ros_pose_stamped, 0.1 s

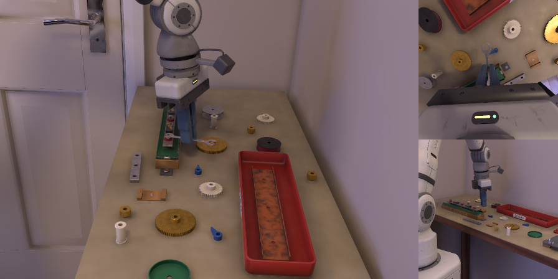R 546 32 63, 11 -4 -99, -66 -75 -5, 6. Base. Camera 367 -687 444, 26 85 -47, 96 -27 5
pose: {position: {x: 0.5460, y: 0.0323, z: 0.0626}, orientation: {x: -0.933, y: 0.354, z: -0.061, w: 0.002}}
gripper: {position: 0.0061}
base: {forward: 0.0000, left: 0.0000, turn_left: 0.000}

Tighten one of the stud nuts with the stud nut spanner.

pose: {position: {x: 0.5329, y: 0.0224, z: 0.0623}, orientation: {x: -0.875, y: 0.481, z: -0.057, w: -0.010}}
gripper: {position: 0.0000}
